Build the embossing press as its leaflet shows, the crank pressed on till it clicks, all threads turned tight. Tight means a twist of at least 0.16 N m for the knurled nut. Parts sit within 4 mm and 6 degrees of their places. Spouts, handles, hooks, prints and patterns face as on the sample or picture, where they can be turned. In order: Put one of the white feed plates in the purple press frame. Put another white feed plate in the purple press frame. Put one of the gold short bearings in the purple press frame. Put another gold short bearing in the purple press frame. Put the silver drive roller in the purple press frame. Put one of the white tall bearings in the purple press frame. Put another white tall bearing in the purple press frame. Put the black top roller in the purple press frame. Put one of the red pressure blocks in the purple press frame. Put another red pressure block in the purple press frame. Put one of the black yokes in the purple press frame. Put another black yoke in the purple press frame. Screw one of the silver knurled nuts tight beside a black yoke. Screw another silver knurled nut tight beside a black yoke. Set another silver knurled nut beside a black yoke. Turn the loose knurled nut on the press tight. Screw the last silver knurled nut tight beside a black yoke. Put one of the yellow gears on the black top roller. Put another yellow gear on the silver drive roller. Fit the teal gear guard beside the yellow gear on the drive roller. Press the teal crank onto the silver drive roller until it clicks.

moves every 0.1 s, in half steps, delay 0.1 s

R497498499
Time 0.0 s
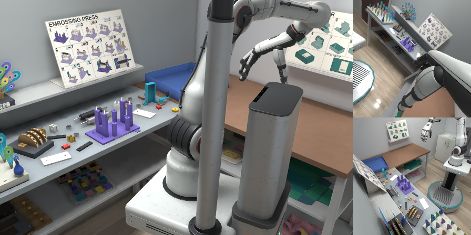C527 R589636582500600499411500546136t521485675i530648677m506649678r482650673l460647646e541559507

B502497498
B507490494
B514480487
B521470481
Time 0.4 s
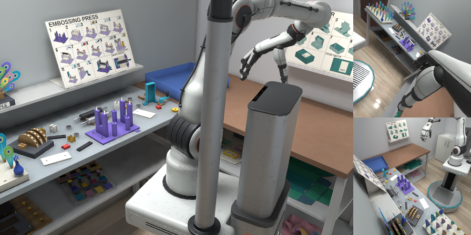C527 R590636584500600500412500547136t521484675i530648677m506649678r482650673l460647646e541559509

B527462476
B531456473
B534450469
B535447466
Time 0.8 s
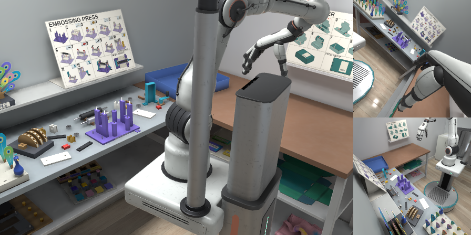C527 R595636600500600500415500553136t521484675i530648677m506649678r482650673l460647646e541559527

B536446466
B536447467
B534450469
B531454471
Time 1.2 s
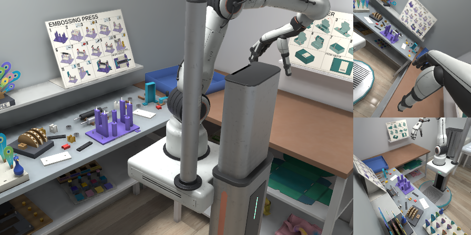C527 R604636621500600499421500562136t521484675i530648677m506649678r482650673l460647646e543559554

B526461475
B521470480
B515479486
B508489493
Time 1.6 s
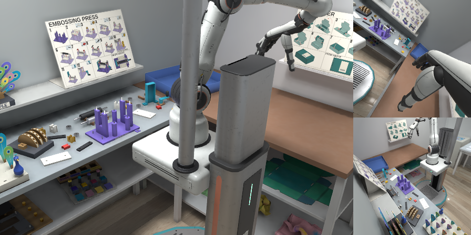C527 R612636635500600499426500567136t521484675i530648677m506649678r482650673l460647646e546559574

hold
hold
hold
hold
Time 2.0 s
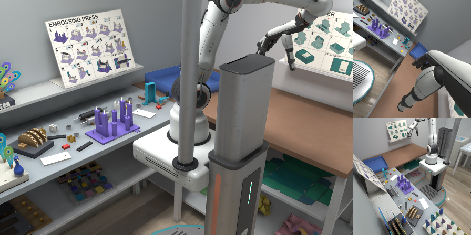C527 R612636636500600499426500568136t521484675i530648677m506649678r482650673l460647646e546559577

hold
R497502499
R497510499e500512500
R496522500e500526500
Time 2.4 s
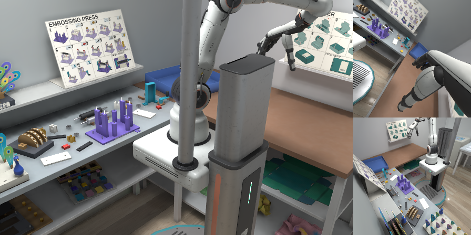C527 R612636636500600499426500568136t521484675i530648677m506649678r482650673l460647646e547559577

R496536500e500538500
R497546499e500542500
R497552499e503542501
R497548499e500542500
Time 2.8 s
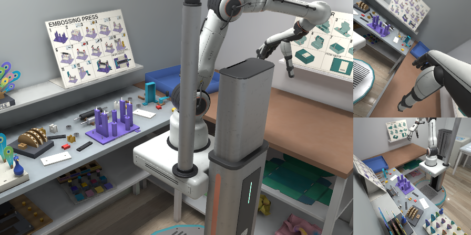C527 R612645636500600499426500568136t521484675i530648677m506649678r482650673l460647646e547566577

R498540501e500542500
R498538501e500542500
R496540500e500542500
R496538500e500540500
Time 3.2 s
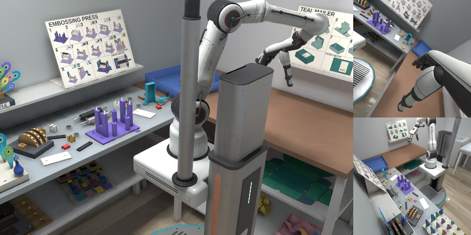C527 R612655636500600499426500568136t521484675i530648677m506649678r482650673l460647646e547575577

R497540499e500542500
R498540501e500542500
R498540501e500542500
R497540499e500542500
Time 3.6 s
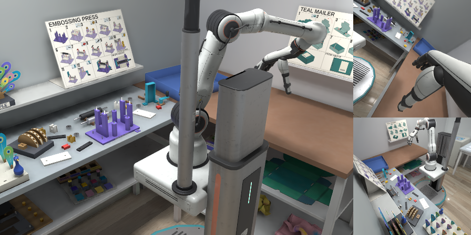C527 R612664636500600499426500568136t521484675i530648677m506649678r482650673l460647646e547584577

R497540499e500542500
R497536499e500540500
R498530501e500540500
R497518499e497532499
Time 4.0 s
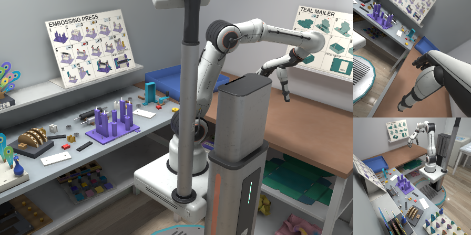C527 R612673636500600499426500568136t521484675i530648677m506649678r482650673l460647646e547593577

R496506500
hold
hold
hold
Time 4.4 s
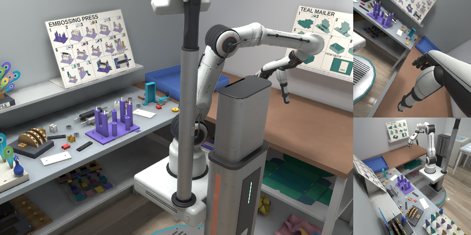C527 R612674636500600499426500568136t521484675i530648677m506649678r482650673l460647646e546597577

hold
hold
Ri498500500m500486500r500495501
Ri495500500m500451489r500467498l501482507
Ri493500499m502424457r502420471l506440504
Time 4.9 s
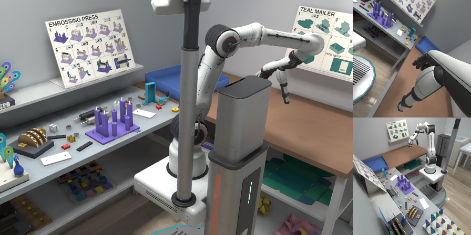C527 R612674636500600499426500568136t521485675i529648677m506638678r482645673l460646646e546597577

Ri494500499m503436437r503419436l510414471
Rm504469450r502453431l507435437
Rr501489461l503475441
Rm500498491r501499489l500501472
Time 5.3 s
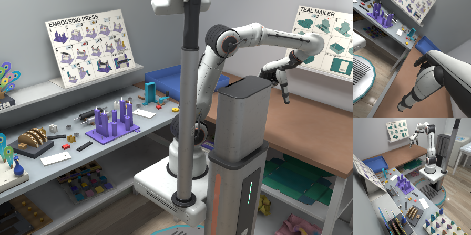C527 R612674636500600499426500568099t521484675i522648676m509562613r485556604l469553603e546597577

Rm500500493r501500497l501501494
Rr501500497l501500497
Rm500500498r500501495
Rr500501496
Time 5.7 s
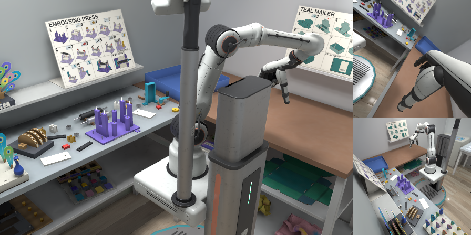C527 R612674636500600499426500568099t521484675i521648676m509562605r486556598l470555587e546597577

Rl500500499
hold
Rr500500499
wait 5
R484500503495502498500t500504501i500489502
R462500508489504496500t500509501i500483502
